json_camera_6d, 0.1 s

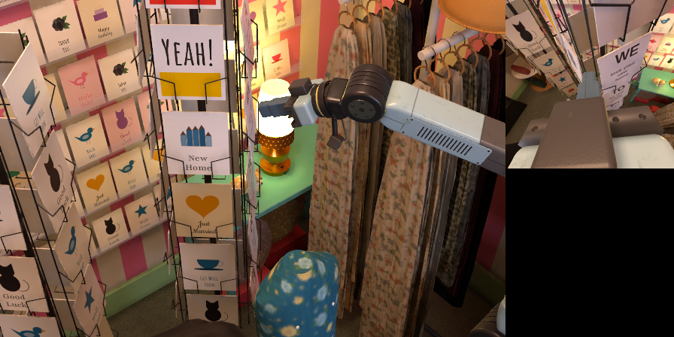R 27 -119 1364, -81 7 58, 43 -61 67, 0. Camera 2389, -2 -75 -66
{"arm": {"position": [0.027, -0.119, 1.364], "rotation": [-0.403, -0.792, -0.458, 0.427, -0.606, 0.671], "gripper": 0.000}}

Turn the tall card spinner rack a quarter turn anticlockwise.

{"arm": {"position": [0.021, -0.121, 1.366], "rotation": [-0.402, -0.794, -0.456, 0.435, -0.603, 0.668], "gripper": 0.000}}
